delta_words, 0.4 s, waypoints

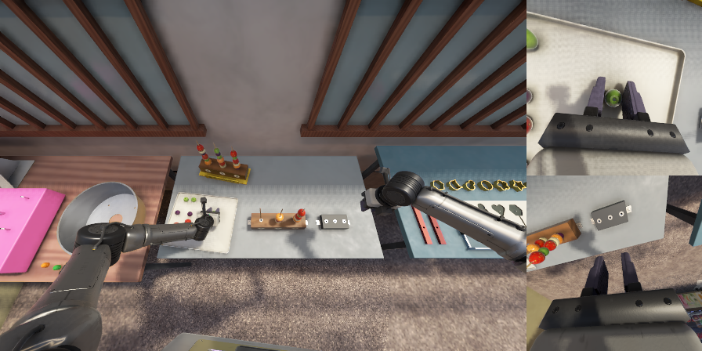R 381 623 177, 0 100 0, 99 0 -10, 24. L -257 913 229, 6 78 62, 100 0 -9, 29. Base. Head 6 64. Camera 941, 0 90 43, 100 0 0

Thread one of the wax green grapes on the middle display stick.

R right 0 tipaway 0 L up 15 tipaway 0 close 9 B500500500 E500500
